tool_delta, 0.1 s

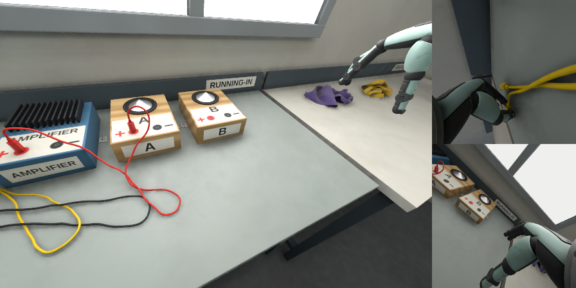R 271 100 259, 0 100 0, -28 0 96, 81, tips 13 -10 103, 18 89 104, 3 90 105. L -626 349 183, -56 71 -43, 62 1 -79, 3, tips 13 -28 105, 13 -50 107, 6 -36 62. Base. Head -17 25. Camera 360, 7 69 72, 100 -10 0

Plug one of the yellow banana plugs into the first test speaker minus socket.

R501500500 L501501502499500501497t501492498i502511497m500500498 B500500500
